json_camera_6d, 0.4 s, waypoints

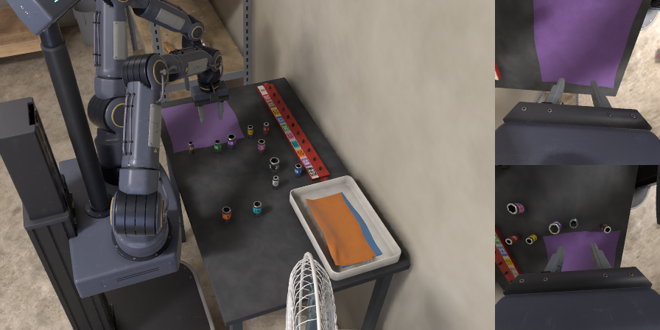R -118 -156 1719, 0 71 70, -95 23 -23, 50. L -181 -281 1850, 0 71 70, -94 23 -23, 50. Base. Camera 1225, 0 -71 -70
{"right": {"position": [-0.118, -0.156, 1.719], "rotation": [0.321, 0.663, -0.677, -0.947, 0.228, -0.226], "gripper": 0.050}, "left": {"position": [-0.181, -0.281, 1.850], "rotation": [0.329, 0.661, -0.674, -0.944, 0.233, -0.232], "gripper": 0.050}, "base": [0.000, 0.000, 0.000]}

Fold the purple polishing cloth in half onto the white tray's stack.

{"right": {"position": [-0.135, -0.146, 1.765], "rotation": [0.323, 0.663, -0.676, -0.945, 0.267, -0.190], "gripper": 0.050}, "left": {"position": [-0.198, -0.272, 1.896], "rotation": [0.323, 0.663, -0.676, -0.945, 0.266, -0.191], "gripper": 0.050}, "base": [0.000, 0.000, 0.000]}
